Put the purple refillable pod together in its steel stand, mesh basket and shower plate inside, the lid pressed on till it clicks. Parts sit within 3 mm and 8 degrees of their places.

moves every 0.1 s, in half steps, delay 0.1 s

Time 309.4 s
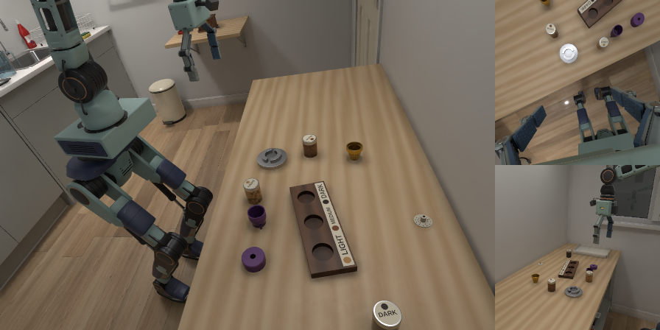C538 R456573460500600500465500406138e373480474

hold
B501499500
B503495500
B506490500
B509485500
B512481500
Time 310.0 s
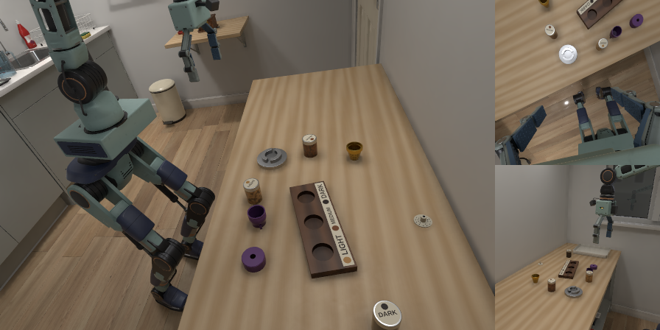C538 R456573459500600500465499406138e373480472

B515477500
B517473500
B519469500
B520467500
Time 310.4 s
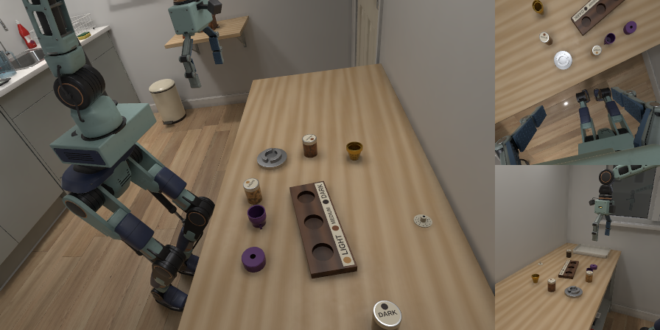C538 R459573449500600500466499406138e376480461

B522465500
B523464500
B523463500
B522464500
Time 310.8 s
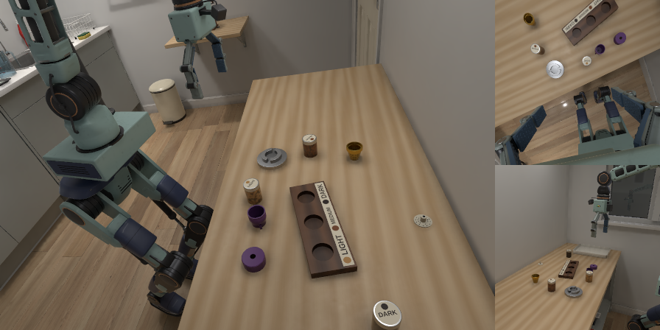C538 R463573429500600500465500406138e380480443

B522464500
B522465500
B521467500
B519470500
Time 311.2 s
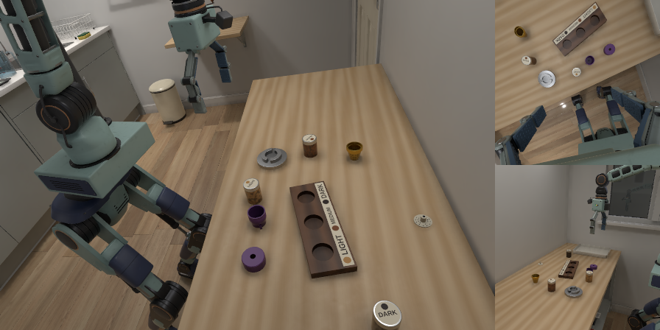C538 R466573411500600500465500406138e383480425

B517472500
B515476500
B512481500
B510485500
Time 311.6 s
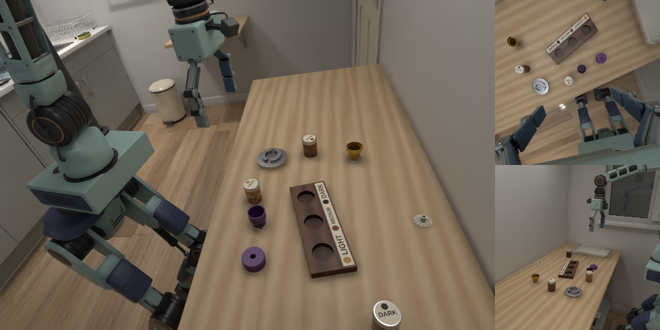C538 R469573398500600500465500406138e386480411

B507489500
B503494500
hold
hold
